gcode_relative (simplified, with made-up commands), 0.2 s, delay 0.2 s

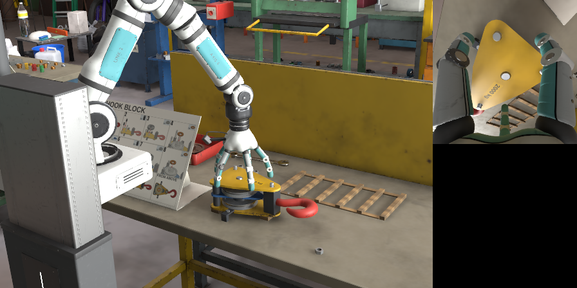R 435 -211 112, 0 0 -100, 95 -31 0, 158, tips 0 -88 147, 83 -27 147, 52 71 147, -52 71 147, -83 -27 147. Base. Camera -907 -1144 833, 74 57 -35, 59 -80 -4

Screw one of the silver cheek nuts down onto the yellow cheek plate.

G91 G1 X-6.5 Y-18.1 Z18.1 A-0.1 B-0.1 C3.7 S129.7
M100 (thumb) 0.0 3.7 0.1
M100 (index) -6.7 2.0 0.1
M100 (middle) -3.8 -5.3 0.1
M100 (ring) 4.0 -6.0 0.1
M100 (little) 6.4 2.1 0.1
